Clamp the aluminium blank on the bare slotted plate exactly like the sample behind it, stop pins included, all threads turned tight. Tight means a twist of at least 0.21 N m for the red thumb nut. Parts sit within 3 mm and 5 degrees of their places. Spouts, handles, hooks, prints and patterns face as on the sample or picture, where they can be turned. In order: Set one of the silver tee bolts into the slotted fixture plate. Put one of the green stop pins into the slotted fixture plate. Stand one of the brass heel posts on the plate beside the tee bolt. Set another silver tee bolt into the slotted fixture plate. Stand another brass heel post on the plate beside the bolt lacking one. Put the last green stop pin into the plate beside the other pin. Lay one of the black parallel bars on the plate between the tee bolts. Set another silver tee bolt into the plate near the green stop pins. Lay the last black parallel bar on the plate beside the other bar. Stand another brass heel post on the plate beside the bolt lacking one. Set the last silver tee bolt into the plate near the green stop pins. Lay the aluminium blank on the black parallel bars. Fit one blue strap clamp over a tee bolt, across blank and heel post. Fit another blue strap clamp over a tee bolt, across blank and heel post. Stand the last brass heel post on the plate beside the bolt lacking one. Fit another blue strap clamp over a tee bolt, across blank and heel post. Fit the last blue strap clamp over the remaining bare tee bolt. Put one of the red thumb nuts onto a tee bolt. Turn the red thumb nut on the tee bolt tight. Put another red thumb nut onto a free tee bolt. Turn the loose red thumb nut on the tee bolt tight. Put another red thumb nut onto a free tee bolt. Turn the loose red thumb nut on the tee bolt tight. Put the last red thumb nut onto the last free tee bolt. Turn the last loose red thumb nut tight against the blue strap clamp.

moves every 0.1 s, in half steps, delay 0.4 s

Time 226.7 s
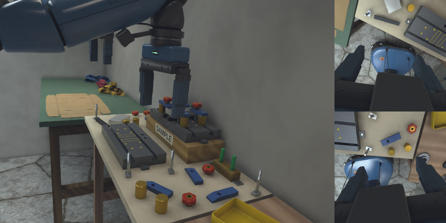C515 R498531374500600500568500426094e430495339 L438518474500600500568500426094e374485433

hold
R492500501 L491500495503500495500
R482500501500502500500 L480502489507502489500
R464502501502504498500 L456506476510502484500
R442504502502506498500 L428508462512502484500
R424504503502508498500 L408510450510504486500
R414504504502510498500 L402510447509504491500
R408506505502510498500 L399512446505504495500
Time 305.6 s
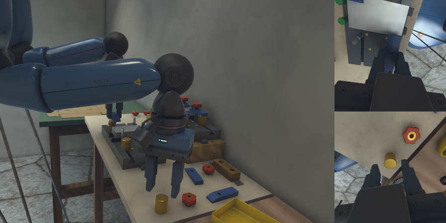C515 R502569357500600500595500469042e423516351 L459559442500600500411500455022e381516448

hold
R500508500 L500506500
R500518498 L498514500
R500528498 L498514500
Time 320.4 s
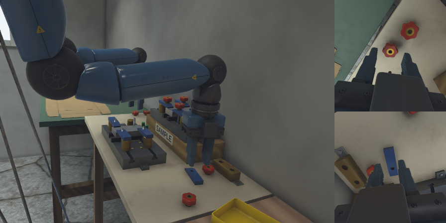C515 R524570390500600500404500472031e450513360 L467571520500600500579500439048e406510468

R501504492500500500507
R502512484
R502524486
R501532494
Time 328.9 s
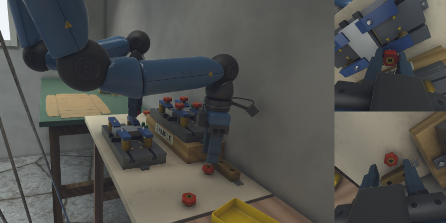C515 R533568399499600500496500600048e461510365 L476557446500600500524500597030e397515447

hold
L500502500
L500504500
L500506500
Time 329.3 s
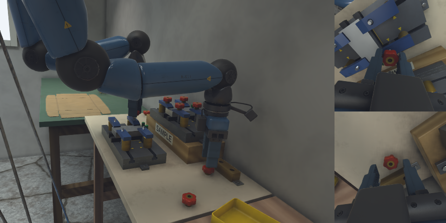C515 R533571399500600500495500600048e460510365 L476557446500600500524500597030e397515447

L500508500
L500510500
L498508500
L498506500
hold
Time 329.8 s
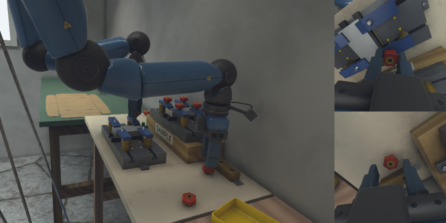C515 R533571399500600500495500600048e460510365 L476558446500600500524500597030e397515447

hold
L498504500500550502500
L498502500500600500500
L498502498500616500500
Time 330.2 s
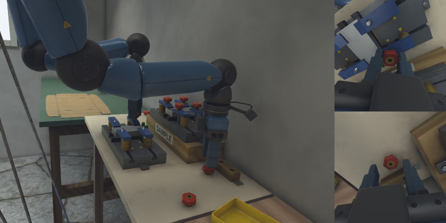C515 R533571399500600500495500600048e460510365 L476559446501600500524500597030e397515447

L500502500500618502500
L500502500500618502500
L500502500500618500500
L500502500500618500500
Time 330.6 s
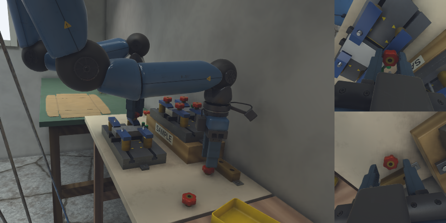C515 R533571399500600500495500600048e460510365 L476559446501600500557500582030e397515447

L500502500500620500500
L500502500500620500500
L500502500500618500500
L500502500500618500500
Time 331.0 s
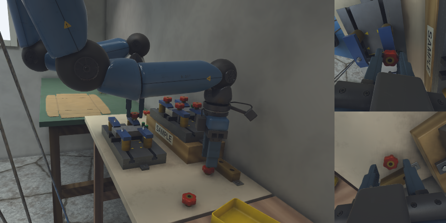C515 R533571399500600500495500600048e460510365 L475559446500600500600500496030e397515447

L500502500500620500500
L500502500500620500500
L500502500500618500500
L500502500500618500500
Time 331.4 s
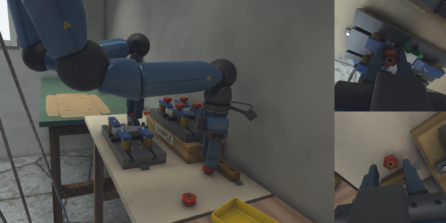C515 R533571399500600500495500600048e460510365 L475559446500600500559500419030e397515447

L500502500500620500500
L500502498498620500500
L500502498498618500500
L500502500500618500500
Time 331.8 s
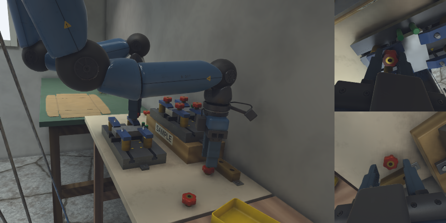C515 R533571399500600500495500600048e460510365 L475559446500600500485500401030e397515447

L500502500500620500500
L500502500500618500500
L500502500500618500500
L500502500500620500500
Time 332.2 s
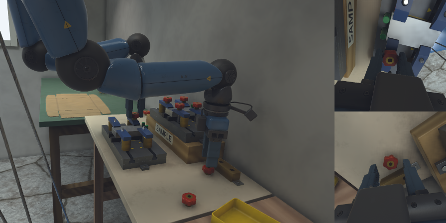C515 R533571399500600500495500600048e460510365 L475559446500600500413500450030e397515447

L500502500500620500500
L500502500500618500500
L498502500500610500510
L498502500500570500509
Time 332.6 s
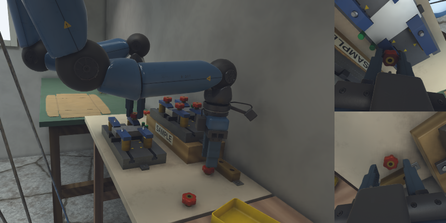C515 R533571399500600500495500600048e460510365 L476559446500600500412500547030e397515447

L498502500500518502500
L500502500500456502500
L500500500500408500500
L500498500500386500500
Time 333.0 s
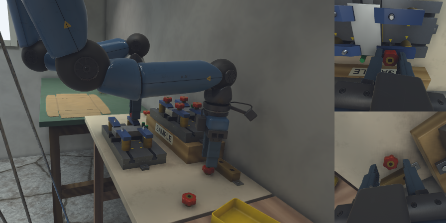C515 R533571399500600500495500600048e460510365 L476559446501600500474500597030e397515447

L500498500500382500500
L500498500500382500500
L500500500500382500500
L500500500500382500500
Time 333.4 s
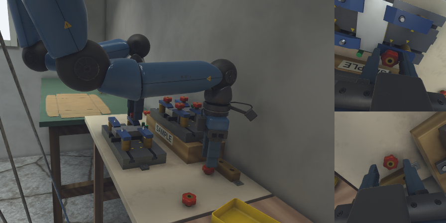C515 R533571399500600500495500600048e460510365 L475559446500600500437500578039e397515447

L498500500500384500500
L498498498502384500500
L500498498502382500500
L500500500500382500500
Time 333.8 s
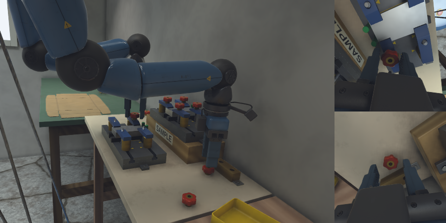C515 R533571399500600500495500600048e460510365 L476559446500600500400500498039e397515447

L500500500500384500500
L500500500500382500500
L500500500500382500500
L500498500500382500500
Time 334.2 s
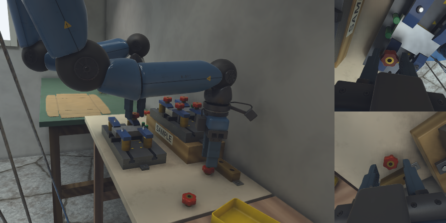C515 R533571399500600500495500600048e460510365 L475559446500600500439500421039e397515447

L500498500500384500500
L500500500500384498500
L500500500500382498500
L500498500500382500500
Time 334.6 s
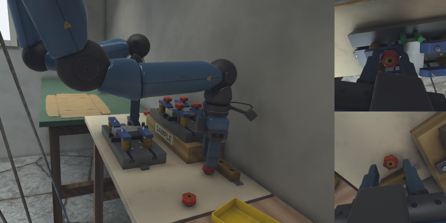C515 R533571399500600500495500600048e460510365 L475559446500600500513500401039e397515447

L500498500500382500500
L500500500500382500500
L498500500500384500500
L498500500500384500500
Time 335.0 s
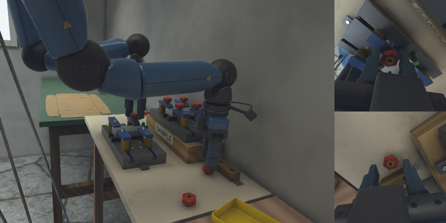C515 R533571399500600500495500600048e460510365 L476559446500600500585500448039e397515447

L500500500500382500500
L500500500500382500500
L500498500500392500461
L500498500500432500500
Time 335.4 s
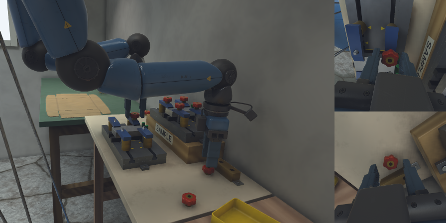C515 R533571399500600500495500600048e460510365 L475559446500600500590500544039e397515447

L500500500500482500500
L500500500500544500500
L500500500500594500500
L500500498500614500500
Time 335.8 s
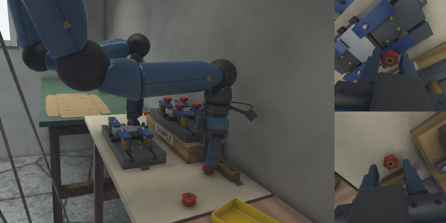C515 R533571399500600500495500600048e460510365 L475559446500600500529500596039e397515447

L500500498500618500500
L500500500500618500500
L498500500500618500500
L498500500500618500500
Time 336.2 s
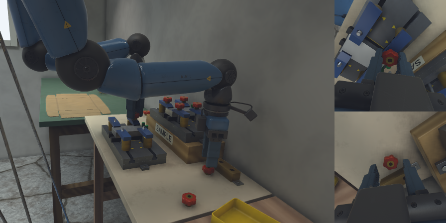C515 R533571399500600500495500600048e460510365 L476559446500600500557500582030e397515447

L500500500500618500500
L500500500500616502500
L500500500500618502500
L500500500500618500500
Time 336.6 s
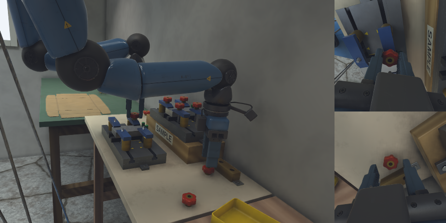C515 R533571399500600500495500600048e460510365 L476559446501600500600499495030e397515447

L498500500500616500500
L498500500500618500500
L500500500500618500500
L500500500500618502500
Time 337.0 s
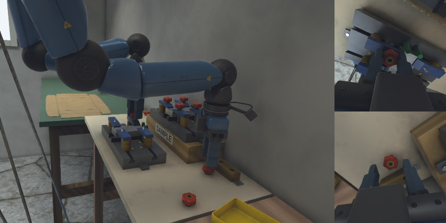C515 R533571399500600500495500600048e460510365 L476559446500600500558500419030e397515447

L500500500500618502500
L500500500500616500500
L498500500500618500500
L498500500500618500500
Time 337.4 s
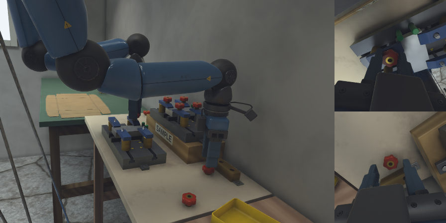C515 R533571399500600500495500600048e460510365 L476559446500600500473500404030e397515447

L500500500500618500500
L500500500500618500500
L500500500500616500500
L500500500500618500500
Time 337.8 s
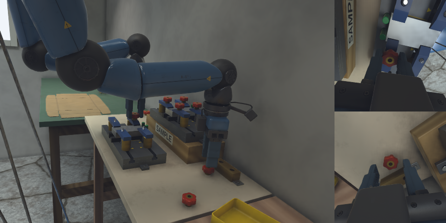C515 R533571399500600500495500600048e460510365 L476559446500600500408500461030e397515447

L500500500500610500500
L500500500500568500500
hold
hold
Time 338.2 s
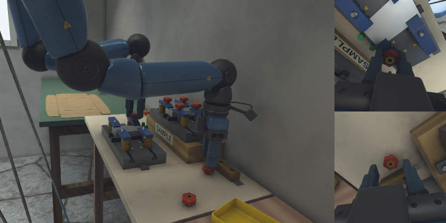C515 R533571399500600500495500600048e460510365 L476559446500600500407500537030e397515447

L500500500500500500500
L500500500500508500504
L500500500500550500500
L500500500500586500510
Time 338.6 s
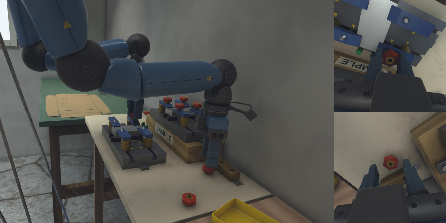C515 R533571399500600500495500600048e460510365 L476559446500600500439500579030e397515447

L500500500500564500509
L500500500500516500500
L500500500500456500500
L500500500500408500500
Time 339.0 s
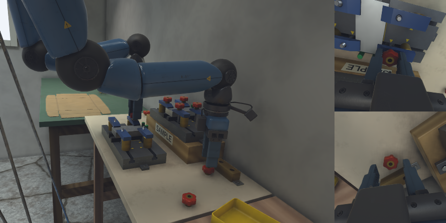C515 R533571399500600500495500600048e460510365 L476559446500600500461500592030e397515447

L498500500500388500500
L498498500500386500500
L500498500500386500500
L500500500500386500500
